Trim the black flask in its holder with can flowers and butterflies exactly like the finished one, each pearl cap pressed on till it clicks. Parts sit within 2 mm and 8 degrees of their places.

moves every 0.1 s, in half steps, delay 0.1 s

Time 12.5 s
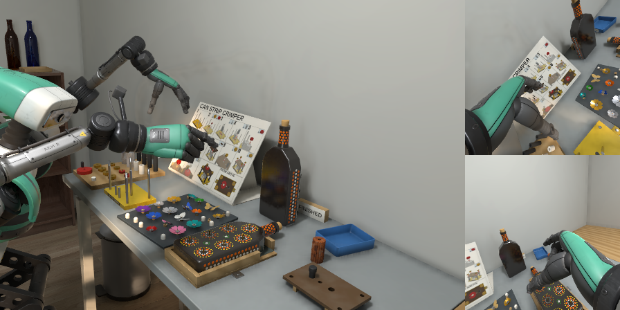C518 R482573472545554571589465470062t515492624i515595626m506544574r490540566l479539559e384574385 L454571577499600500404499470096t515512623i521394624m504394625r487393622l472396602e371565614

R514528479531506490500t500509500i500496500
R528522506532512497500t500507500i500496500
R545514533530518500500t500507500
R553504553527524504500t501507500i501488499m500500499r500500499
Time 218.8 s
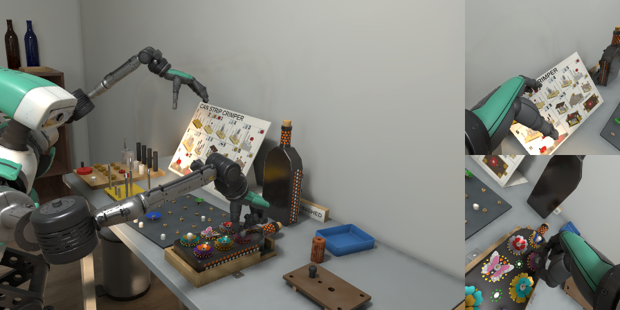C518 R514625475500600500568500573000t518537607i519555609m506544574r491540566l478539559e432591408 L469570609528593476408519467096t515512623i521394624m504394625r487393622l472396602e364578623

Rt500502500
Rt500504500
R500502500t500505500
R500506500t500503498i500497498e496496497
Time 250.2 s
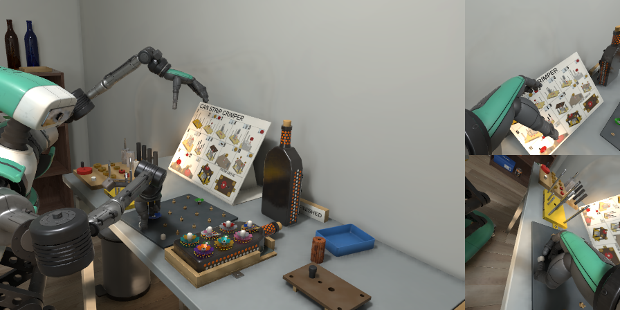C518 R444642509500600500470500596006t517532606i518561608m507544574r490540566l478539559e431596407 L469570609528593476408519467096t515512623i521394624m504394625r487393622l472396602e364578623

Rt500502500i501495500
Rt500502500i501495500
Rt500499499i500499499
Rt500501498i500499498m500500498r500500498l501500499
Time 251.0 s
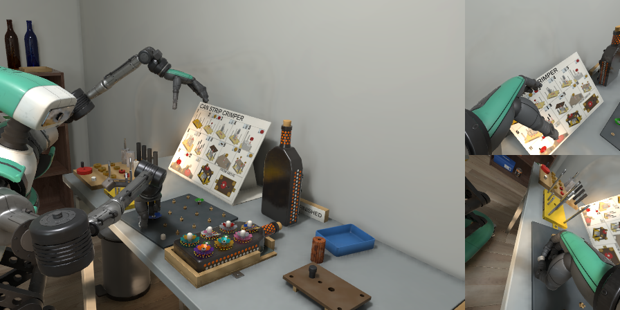C518 R444642510500600500470500596002t517534606i518557608m507544571r490540563l479539557e431596407 L469570609528593476408519467096t515512623i521394624m504394625r487393622l472396602e364578623

Rt501501500r500501498
R500496500
R500488500
R500476500
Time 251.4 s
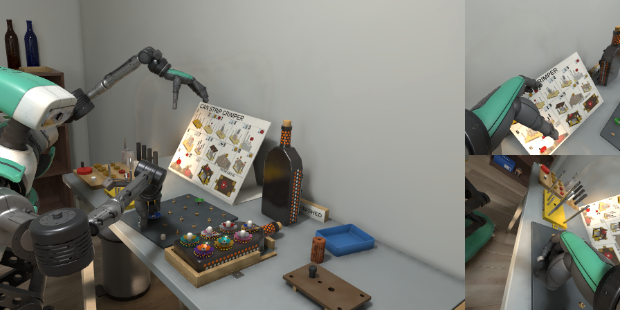C518 R444641510500600500470500596001t518534606i518557608m507544569r490541561l479540555e431596407 L469570609528593476408519467096t515512623i521394624m504394625r487393622l472396602e364578623

R499462498
R510448488
R525438471
R544440450e484488483
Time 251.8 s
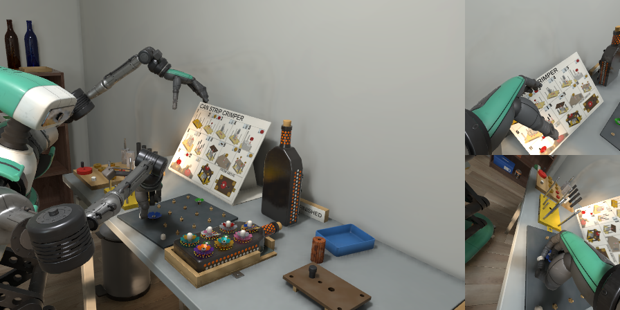C518 R445632508501600500470500596001t518534606i518556608m507544569r490541561l479540555e431594406 L469570609528593476408519467096t515512623i521394624m504394625r487393622l472396602e364578623

R557452436e483492480
R566464427e484500482
R569474425498500501500e484502482
R568480423498500501500e486496487
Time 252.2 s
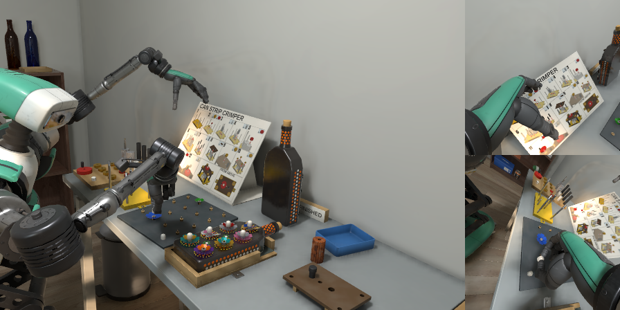C518 R458623494500600501470500596001t518534606i518556608m507544569r490541561l479540555e427593402 L469570609527593476408519467096t515512623i521394624m504394625r487393622l472396602e364579623

R567486422
R570490423
R573494423
R572498422
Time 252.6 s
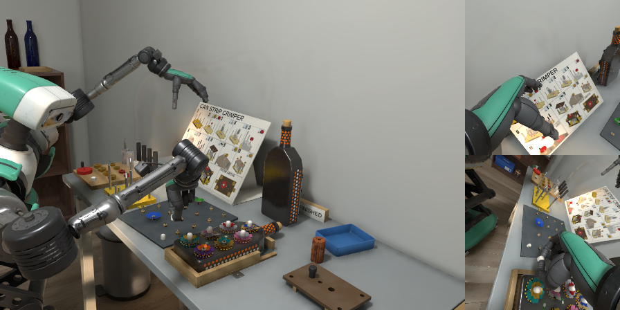C518 R473620478500600500470499596001t518534606i518556608m507544569r490541561l479540555e425593400 L469570609528593476408519467096t515512623i521394624m504394625r487393622l472396602e364578623

R570498423
R567504429
R556512439e515496515
R538520457e513496511
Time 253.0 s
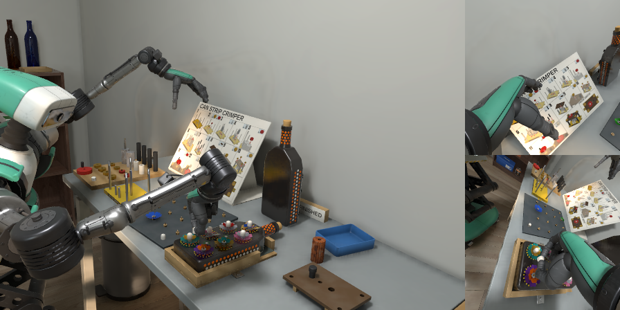C518 R487620462500600501471499596001t518534606i518556608m507544569r490541561l479540555e427594402 L469570609528593476408519467096t515512623i521394624m504394625r487393622l472396602e364578623

R519522481e505502504
R504518495
R498510501
R498504501500500500500t499501499i501497498
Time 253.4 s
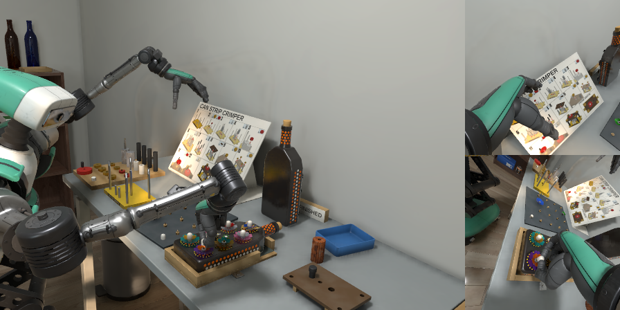C518 R491624458500600500470500596001t518534606i518556608m507544569r490541561l479540555e428594403 L469570609528593476408519467096t515512623i521394624m504394625r487393622l472396602e364578623

hold
hold
hold
hold
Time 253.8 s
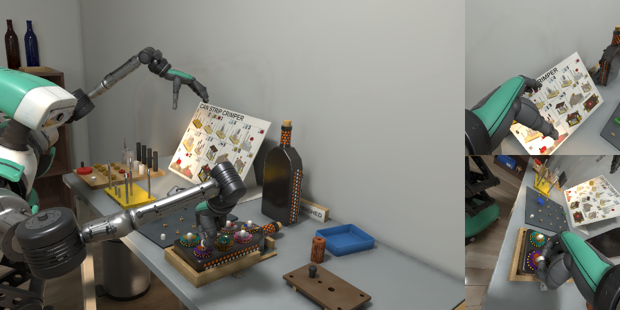C518 R491625458500600500470500596001t518534606i519557608m507544569r490541561l479540555e428594403 L469570609527593476408519467096t515512623i521394624m504394625r487393622l472396602e364578623

R501502502
R501504502
R501506502
R498504501
R498506501
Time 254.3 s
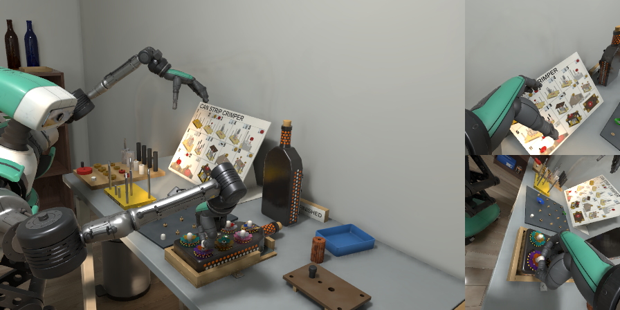C518 R491626458500600500470500596001t518534606i519557608m507544569r490541561l479540555e428594403 L469570609528593476408519467096t515512623i521394624m504394625r487393622l472396602e364578623

R499506498
hold
hold
hold
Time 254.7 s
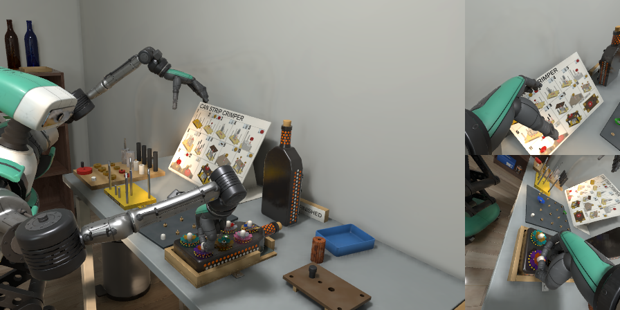C518 R491627458500600500470500596001t517534606i519556608m507544569r490541561l479540555e428595403 L469570609528593476408519467096t515512623i521394624m504394625r487393622l472396602e364578623

Ri500499499
Rt501500500i500499500
Rt500499500i500501500
Rt500498500i500502500
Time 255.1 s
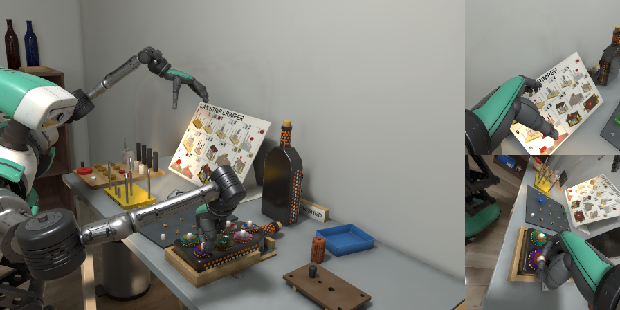C518 R491627458500600500470500596002t518534606i519557608m507544569r490541561l479540555e428595403 L469570609528593476408519467096t515512623i521394624m504394625r487393622l472396602e364578623

Rt500497500i500503500
Ri500502500
Rt500499500i500503500m500500502r500500502l500500501
Rt500501500i499502499m500500504l500500502
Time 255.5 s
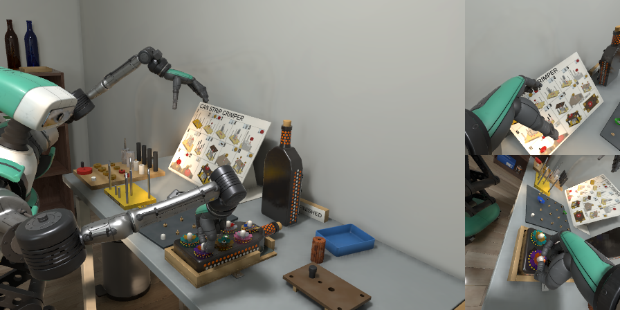C518 R491627458500600500470500596006t518531606i519560608m507544569r490541561l479540555e428595403 L469570609528593476408519467096t515512623i521394624m504394625r487393622l472396602e364578623

R500498500m500500504r500500502
R500492500m500500503r500500502l500500502
R498488501r500500502
R498488501r500500502
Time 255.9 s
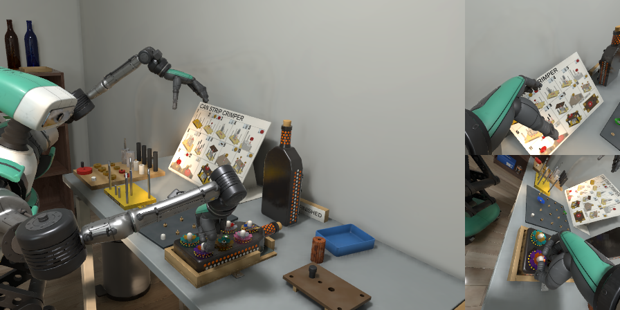C518 R491626458500600500470500596006t518532606i518562608m507544573r490541564l478540557e428595403 L469570609528593476408519467096t515512623i521394624m504394625r487393622l472396602e364578623

R498492501l500499501
Rr500499501
hold
Rt500503500i500498500m499500501l501500501
Rt500505500i501495500
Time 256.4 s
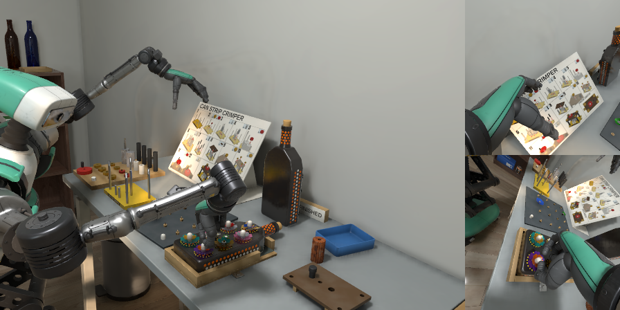C518 R491625458500600500470500596006t518532606i518562607m507544573r490540566l478539559e428594403 L469570609528593476408519467096t515512623i521394624m504394625r487393622l472396602e364578623

Rm500500501
Ri501495500
Ri500495500
Rt500501500i500495500
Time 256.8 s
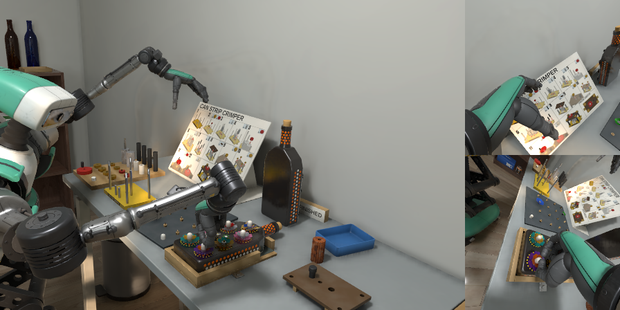C518 R491625458500600500470500596000t518537606i519556608m506543574r490540566l479539560e428594403 L469570609528593476408519467096t515512623i521394624m504394625r487393622l472396602e364578623

Rt500502500i500496500
Rt500503500
Rt500504500
R500504500t500504500
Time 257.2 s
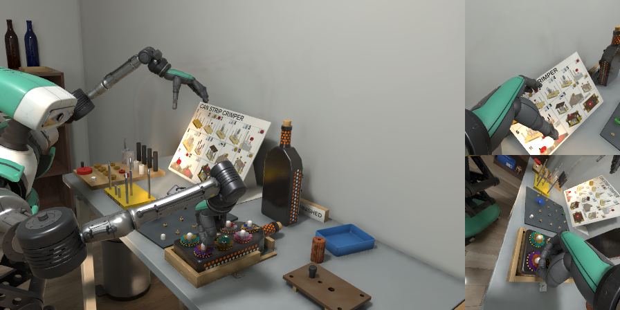C518 R491625458500600500470500596000t518539606i519552608m506543574r490540566l479539560e428594403 L469570609528593476408519467096t515512623i521394624m504394625r487393622l472396602e364578623

R500508500t500502498i501497498
R499514498t501506496i502492495m500500498r500501498l500500498
R499520498t503518488i504482487m500500497r500500497
R499524498t505527479i505475478m500500497r500500497l500500497
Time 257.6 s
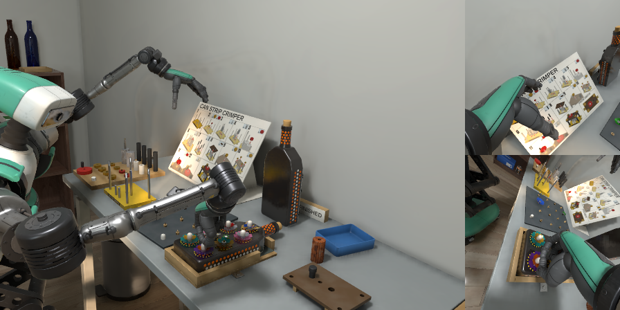C518 R491625458500600500470500596000t518541604i521551606m506544573r490540565l479540558e428595403 L469570609528593476408519467096t515512623i521394624m504394625r487393622l472396602e364578623

R502528499t506527478i505475477m500500497r500500497
R504530498m500500497r500500497l501501498
R504532498m500500497r500500497l501501498
Rm500500497r500500497l500501498
Rm500500497l500500498
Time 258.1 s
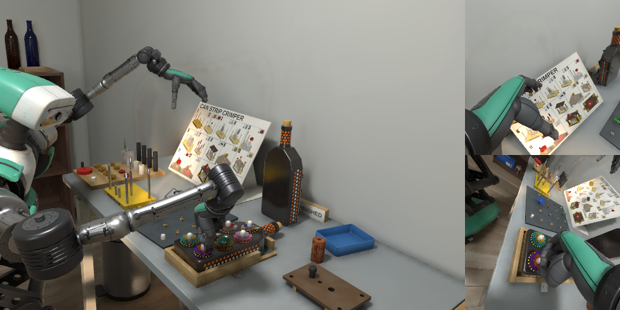C518 R490626458501600501471499596000t516542604i520551606m507544569r490540561l479540555e427595403 L468570609528593476408519467096t515512623i521394624m504394625r487393622l472396602e364578623

R504524498i506474478m500500497r500501497l500500498
R504516498m500500497l500501498
R503508501m500500497l500501498
R503502501t506526479i506475478m500501498
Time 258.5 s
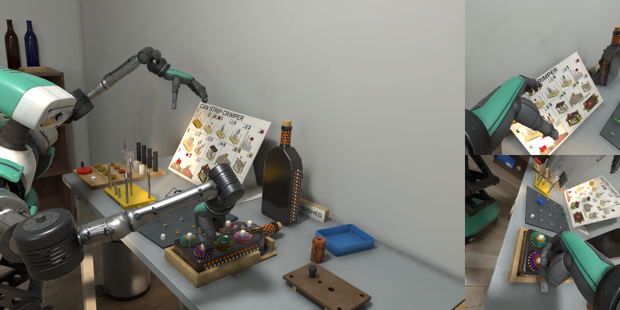C518 R490626458501600500470500596000t516542604i520551606m507544565r490541557l479541552e428595403 L469570609528593476408519467096t515512623i521394624m504394625r487393622l472396602e364578623

R503498501t505519487i504482486m500500502r500500501l501499501
R503496501t502501497i500499496m500500506r500500504l500500503
R502492499t501489502i498512500r500499508l500499504
R500486500t501487502i498514501m500500504l501497504
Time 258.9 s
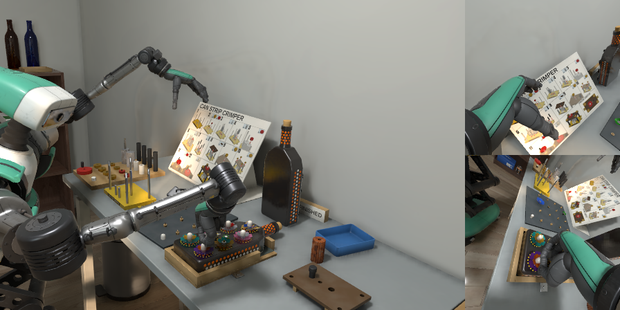C518 R491625458500600500470500596000t516542604i519551607m507544566r491541558l479541553e428595403 L469570609528593476408519467096t515512623i521394624m504394625r487393622l472396602e364578623

Rl501498504
Rm500500502r499500502l500499503
R499500498m499500504
Rr500500501l500500501
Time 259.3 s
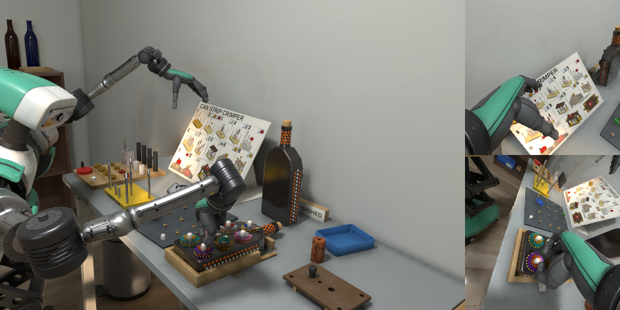C518 R491624458500600500470500596010t517530606i518565607m507544570r490540565l479539558e428594404 L469570609528593476408519467096t515512623i521394624m504394625r487393622l472396602e364578623

Rm500500502l500500501
Rm500500501
R498496501
R498490501
R493484508
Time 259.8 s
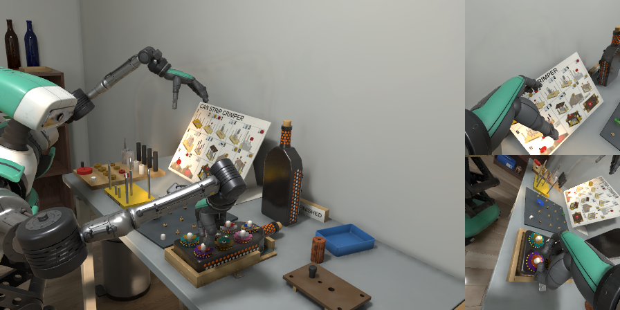C518 R491623458500600500470500596010t517529606i517565608m506543574r490540566l479539559e428594403 L469570609528593476408519467096t515512623i521394624m504394625r487393622l472396602e364578623

R483484520e496490497
R469486536e495490494
R455486553e491494491
R444492566
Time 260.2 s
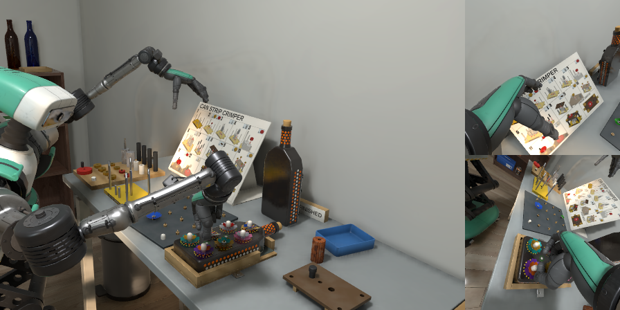C518 R487620462500600500470500596010t517529606i517565608m506543574r490540566l479539559e427593403 L469570609528593476408519467096t515512623i521394624m504394625r487393622l472396602e364578623

R439494573
R435506575
R438514576
R441530572e499500498
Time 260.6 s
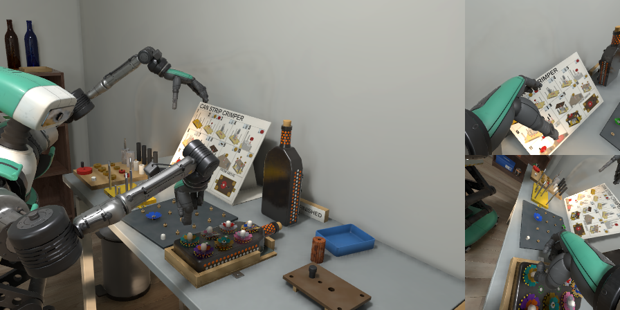C518 R475619477500600499470501595010t517529606i517565608m506543574r490540566l479539559e426593402 L469570609528593476408519467096t515512623i521394624m504394625r487393622l472396602e364578623

R444546566
R456556550
R472560533
R486554516
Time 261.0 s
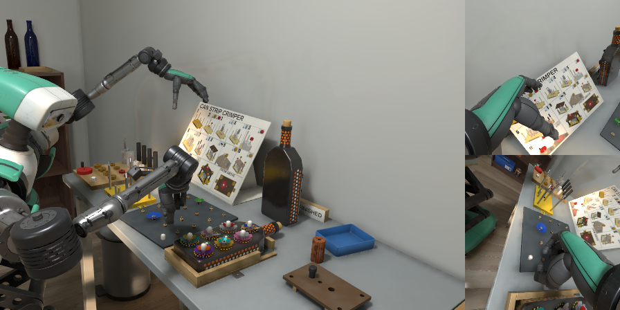C518 R463628491500600499470501595010t517529606i517565608m506543574r490540566l479539559e427594402 L469570609528593476408519467096t515512623i521394624m504394625r487393622l472396602e364578623

R494538505
R498522501
hold
R502502499
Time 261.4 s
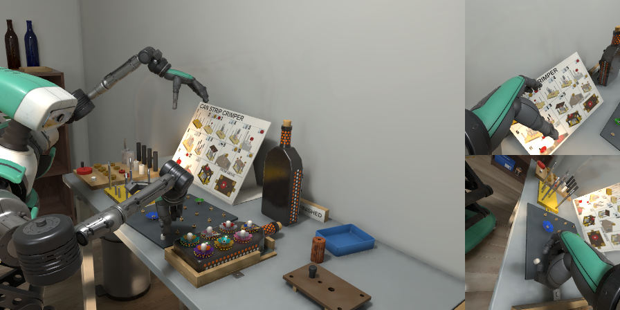C518 R461637493500600500470500596010t517529606i517565608m506543574r490540566l479539559e427597401 L469570609528593476408519467096t515512623i521394624m504394625r487393622l472396602e364578623

hold
R500500500
hold
hold
R500506500
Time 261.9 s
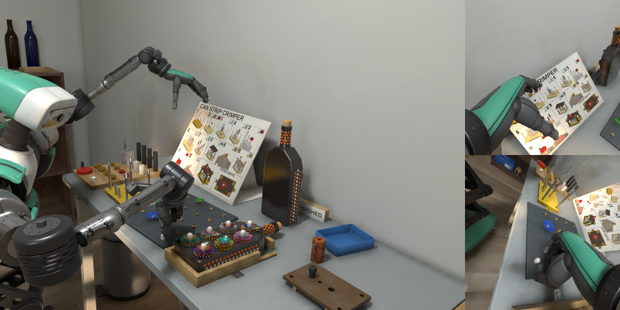C518 R462637493500600500470500596010t517529606i517565608m506543574r490540566l479539559e427597401 L469570609528593476408519467096t515512623i521394624m504394625r487393622l472396602e364578623

R500514500
R500518500
R500516500
R498512501
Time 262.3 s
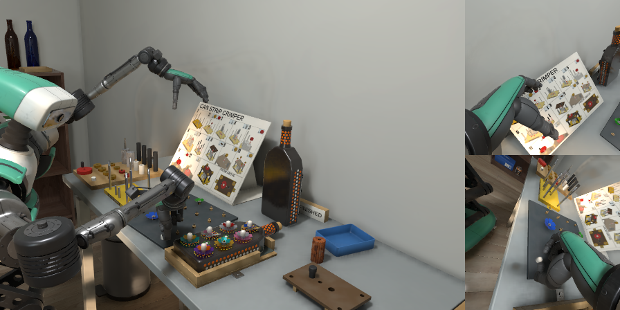C518 R462640493500600500470500596010t517529606i517565608m506543574r490540566l479539559e427598401 L469570609528593476408519467096t515512623i521394624m504394625r487393622l472396602e364578623

R498508501
hold
hold
Rt500503500i500497500
Rt500505500i500495500
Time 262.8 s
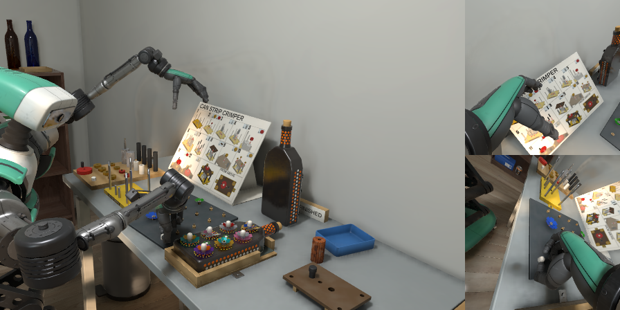C518 R462642493500600500470500596010t517529606i517565608m506543574r490540566l479539559e427598401 L469570609528593476408519467096t515512623i521394624m504394625r487393622l472396602e364578623

hold
Ri500495500
Ri500495500
Rt500501500i500495500
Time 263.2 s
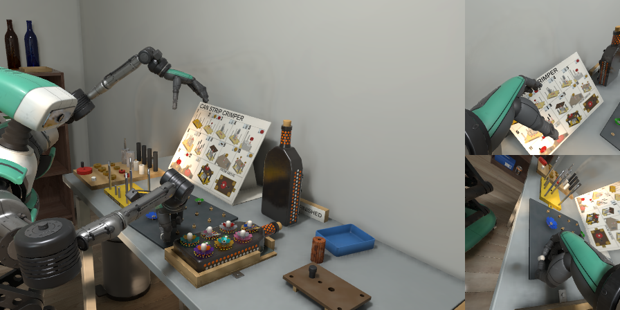C518 R462642493500600500470500596003t517534607i518560608m506543574r490540566l479539559e427598401 L469570609528593476408519467096t515512623i521394624m504394625r487393622l472396602e364578623

Rt500499500i500499500
Rt501500499i501498499m500500499r500500499l500501499
Rm500500497r500500497l501501498
Rt500503499i500497499l501500497
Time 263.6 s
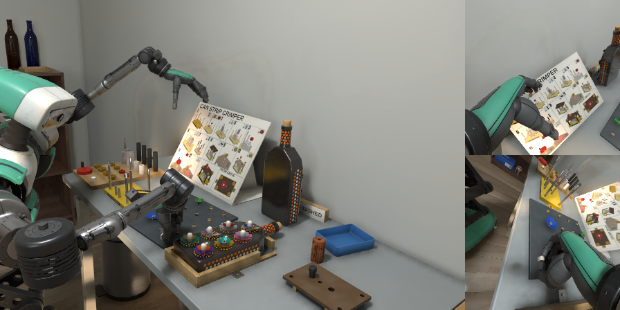C518 R462642493500600500470500596002t518533606i519558608m506543573r490540566l478539559e427598401 L469570609528593476408519467096t515512623i521394624m504394625r487393622l472396602e364578623

Rm500500497r500500497l500500498
Rm500500497l500501498
Rr500501498
hold
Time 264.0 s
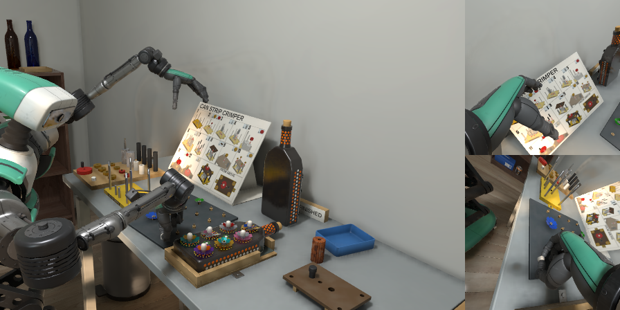C518 R462642493500600500470500596001t517534606i518557608m506543569r490540562l479540556e427598401 L469570609528593476408519467096t515512623i521394624m504394625r487393622l472396602e364578623

R500492500
R499482498
R499470498
R501458497500502500500e498480501
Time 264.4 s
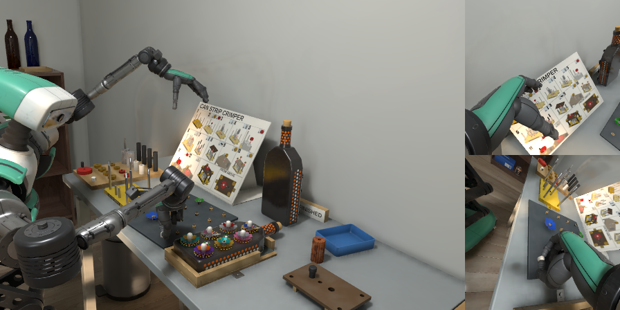C518 R462639493500600500470500596001t517534606i518557608m506543568r490541561l479540555e427598401 L469570609528593476408519467096t515512623i521394624m504394625r487393622l472396602e364578623

R509440495500508500500e498478501
R520426487500514500500e498478501
R540430472500520500500
R560438459500524500500
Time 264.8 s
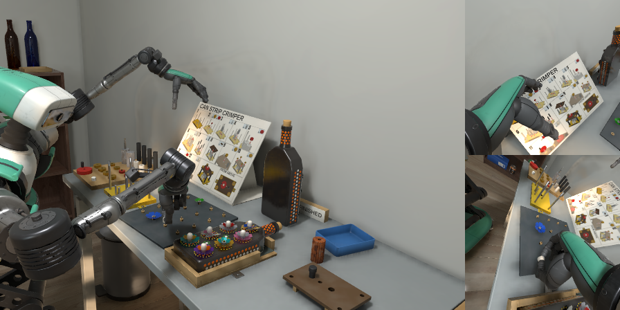C518 R465626491500600500477500597001t517534606i518557608m506543568r490541561l479540555e426594402 L469570609528593476408519467096t515512623i521394624m504394625r487393622l472396602e364578623

R571456451500526500500
R579472447500524500500
R583484447500522500500
R585494446498522501500
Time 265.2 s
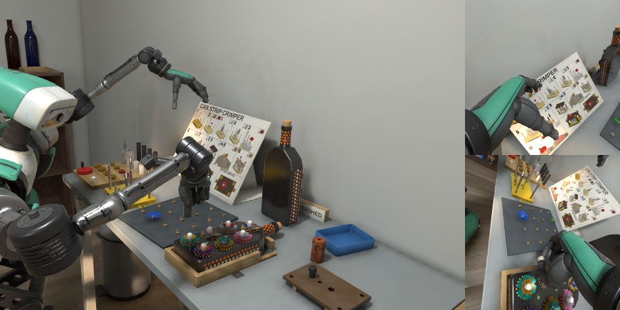C518 R481618481500600501495499600001t517534606i518557608m506543568r490541561l479540555e426592402 L469570609528593476408519467096t515512623i521394624m504394625r487393622l472396602e364578623

R584504445497524499500e507496510
R579512447499526498500e507492510
R565520457499526498500
R549526468499524498500
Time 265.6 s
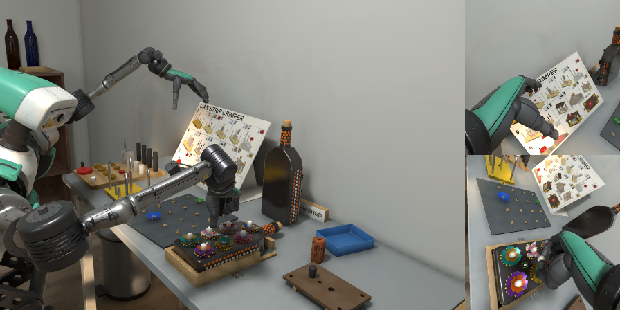C518 R498619470499600500513500599001t517534606i518557608m506543568r490541561l479540555e428592404 L469570609528593476408519467096t515512623i521394624m504394625r487393622l472396602e364578623

R526530482499516498500
R509524495
R501514502
hold
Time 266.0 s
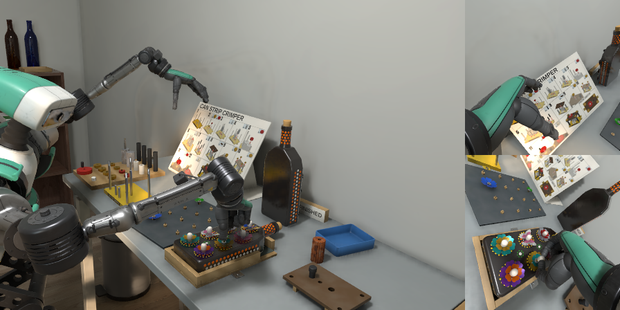C518 R503625466500600500523500597001t517534606i518557608m506543568r490541561l479540555e428593404 L469570609527593476408519467096t515512623i521394624m504394625r487393622l472396602e364578623

R498500501
hold
hold
R499502498
R499504498
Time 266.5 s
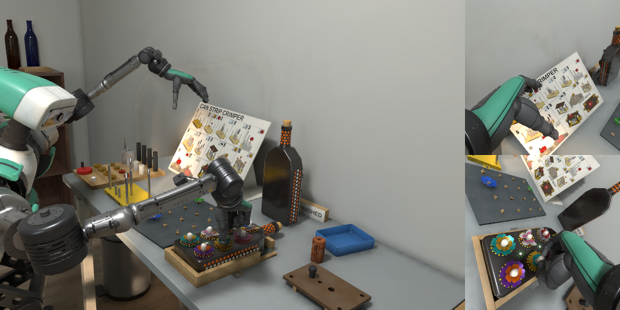C518 R503625467500600500523500597001t517534606i518557608m506543568r490541561l479540555e428593404 L469570609528593476408519467096t515512623i521394624m504394625r487393622l472396602e364578623

R497504499
R498504501
R500506500
R500508500
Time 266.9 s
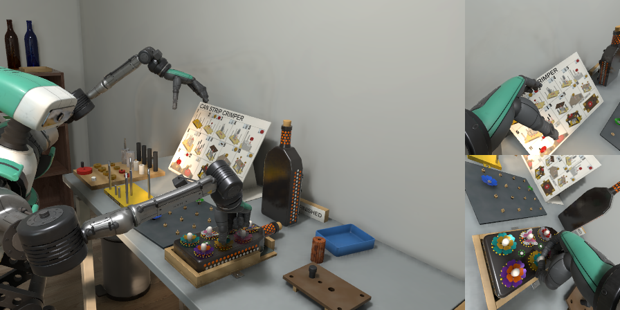C518 R503626466500600500522500597001t517534606i518557608m506543568r490541561l479540555e428593404 L469570609528593476408519467096t515512623i521394624m504394625r487393622l472396602e364578623

hold
hold
hold
Rt500501499i500499499
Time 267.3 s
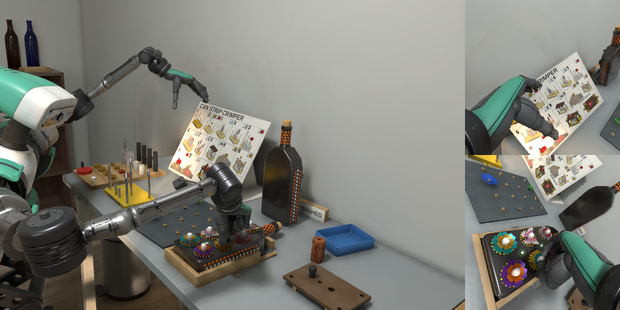C518 R503627466500600500522500597001t517534606i518557608m506543568r490541561l479540555e428594404 L469570609528593476408519467096t515512623i521394624m504394625r487393622l472396602e364578623

Rt501500500i500499500
Rt500499500i500501500
Rt500498500i500502500
Rt500497500i500503500
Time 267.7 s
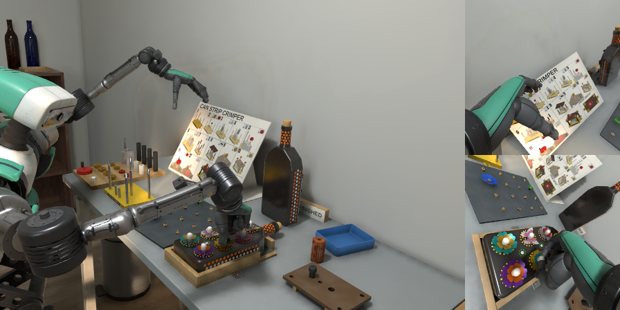C518 R503627466500600500522500597003t517533606i518558609m506543568r490541561l479540555e428594404 L469570609528593476408519467096t515512623i521394624m504394625r487393622l472396602e364578623

hold
Rt500499500i499503500m500500502r500500502l500500501
Rt500501500m500500504l500499502
R500496500i500501499m500500502l500499503
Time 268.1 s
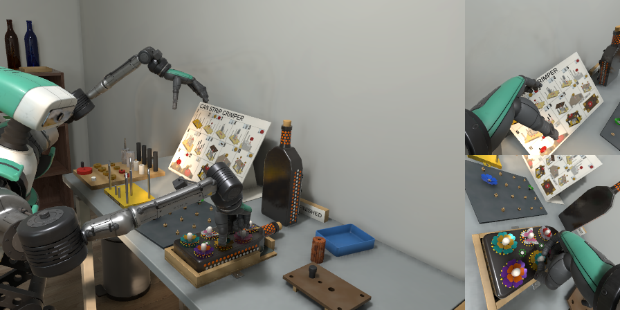C518 R503627466500600500522500597007t517531606i518561609m506543570r490541562l479540556e428594404 L469570609528593476408519467096t515512623i521394624m504394625r487393622l472396602e364578623

R500492500m500500502r500500502
R500488500m500500502
R498486501r500500502l500500501
R498490501m500500502
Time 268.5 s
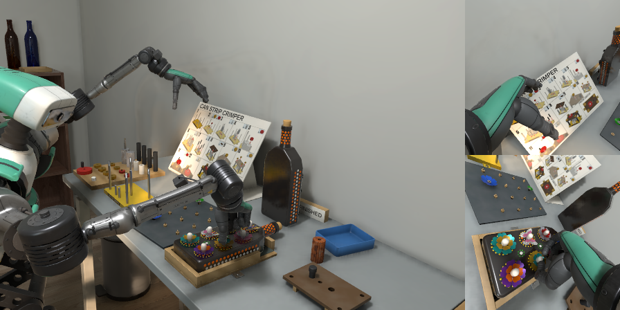C518 R503626466500600500522500597006t517532606i518562608m506543573r491541565l479539559e428593404 L469570609528593476408519467096t515512623i521394624m504394625r487393622l472396602e364578623

hold
R500498500
Rt500505500i500495500
hold
Ri500495500
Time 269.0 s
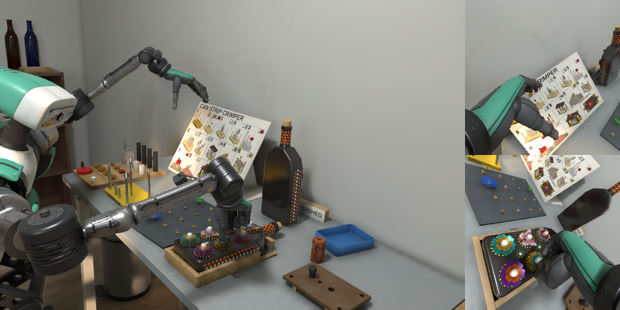C518 R503625467500600500522500597002t517534606i518560608m506543574r490541566l478539559e428593404 L469570609528593476408519467096t515512623i521394624m504394625r487393622l472396602e364578623

Ri501495500
Rt500501500i501495500
Rt500501500i501495500
Rt500502500
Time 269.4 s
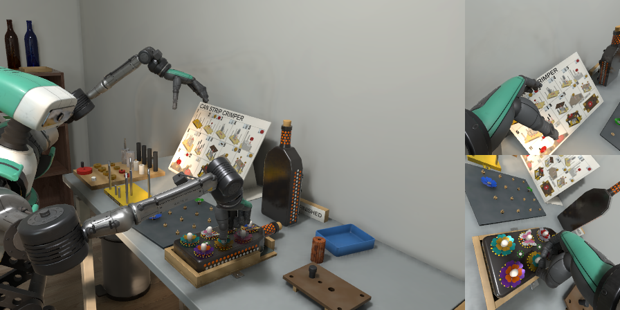C518 R503625467500600500522500597000t517537606i519554608m506543574r490541566l478539559e428593404 L469570609528593476408519467096t515512623i521394624m504394625r487393622l472396602e364578623

Rt500504500
R500502500t500504500
R500508500t500502499
R498512501t500502498i500496498m500500498r500500499l501500499
